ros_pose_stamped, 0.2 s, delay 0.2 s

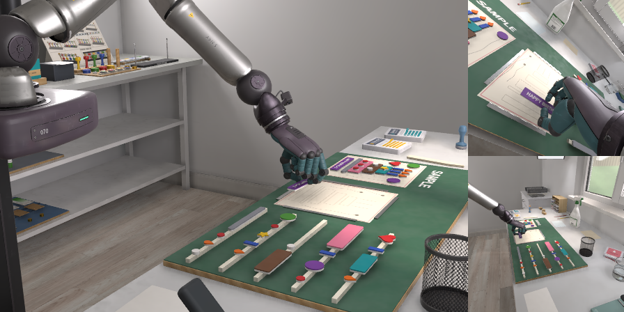R 544 321 793, 1 0 -100, 99 -17 1, 7, tips 18 31 107, 18 61 108, 6 45 64, -10 42 58, -22 41 52. Camera 871 -883 1216, -36 89 -28, 93 37 -1
pose: {position: {x: 0.5445, y: 0.3209, z: 0.7929}, orientation: {x: 0.764, y: 0.645, z: 0.002, w: 0.003}}
gripper: {position: 0.0072}
thumb: {thumb_x: 0.0179, thumb_y: 0.0308, thumb_z: 0.1067}
index: {index_x: 0.0178, index_y: 0.0614, index_z: 0.1085}
middle: {middle_x: 0.0063, middle_y: 0.0446, middle_z: 0.0641}
ring: {ring_x: -0.0103, ring_y: 0.0422, ring_z: 0.0575}
little: {little_x: -0.0218, little_y: 0.0413, little_z: 0.0521}

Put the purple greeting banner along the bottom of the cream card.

pose: {position: {x: 0.5327, y: 0.3531, z: 0.7655}, orientation: {x: 0.764, y: 0.645, z: 0.002, w: 0.000}}
gripper: {position: 0.0000}
thumb: {thumb_x: 0.0179, thumb_y: 0.0336, thumb_z: 0.1046}
index: {index_x: 0.0183, index_y: 0.0567, index_z: 0.1061}
middle: {middle_x: 0.0063, middle_y: 0.0447, middle_z: 0.0640}
ring: {ring_x: -0.0106, ring_y: 0.0424, ring_z: 0.0572}
little: {little_x: -0.0215, little_y: 0.0413, little_z: 0.0521}
